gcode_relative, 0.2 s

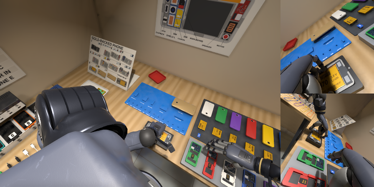R 460 -65 89, -4 26 -97, -13 96 26, 96, tips 15 -12 123, 21 106 124, 4 106 125, -13 107 122, -28 104 102. L 338 187 24, 4 -7 -100, -94 -34 -1, 35, tips 15 -13 111, 16 -81 112, 6 -45 63, -10 -43 56, -22 -42 51. Base. Head 51 51. Camera 97 59 716, 39 49 -78, 78 -62 0

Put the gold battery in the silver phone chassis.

T2 G91 G1 X0.0 Y0.0 Z0.0 A0.0 B0.0 C0.0 S35.0
T2 M100 (middle) 0.0 2.0 7.1
T2 M100 (ring) 0.1 1.2 4.1
T2 M100 (little) 0.7 3.0 3.1
